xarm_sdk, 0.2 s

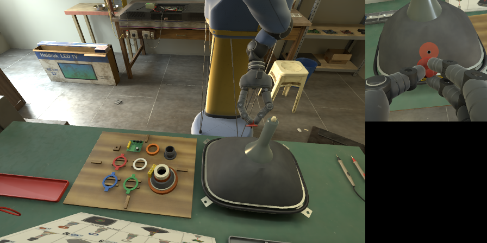R 687 -20 148, 76 -1 -65, -12 -98 -13, 1, tips 0 -12 176, 15 11 178, -15 11 178. Base. Camera 1207 -216 625, -71 -9 -70, -11 99 -1
arm.set_servo_cartesian([686.9, -19.6, 147.7, -169.0, -48.2, -15.5])
arm.set_gripper_position(5)
arm.move_thumb(0.0, -12.3, 176.5)
arm.move_index(15.2, 11.4, 178.1)
arm.move_middle(-15.2, 10.9, 177.9)
base.move(0.0, 0.0, 0.0)

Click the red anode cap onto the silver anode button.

arm.set_servo_cartesian([695.9, -20.8, 149.5, -169.4, -48.4, -16.1])
arm.set_gripper_position(0)
arm.move_thumb(0.0, -4.4, 173.4)
arm.move_index(15.2, 4.6, 175.3)
arm.move_middle(-15.2, 5.3, 175.9)
